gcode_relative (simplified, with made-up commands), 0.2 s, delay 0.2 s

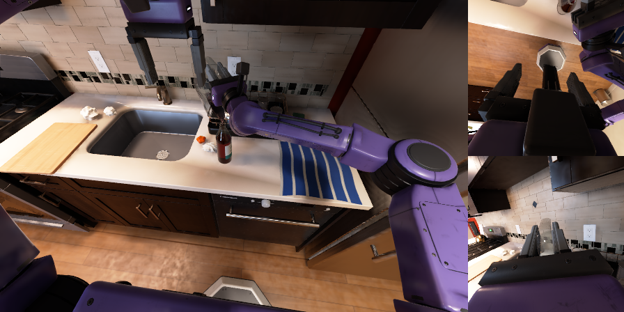R 649 131 1293, 81 53 24, 55 -84 1, 26. L 460 168 1351, 0 0 -100, 0 -100 0, 94. Camera 128 10 1505, 65 8 -75, 12 -99 0

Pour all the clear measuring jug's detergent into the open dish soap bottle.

T1 G91 G1 X-2.1 Y-1.0 Z0.8 A0.3 B-0.5 C0.1 S0.0
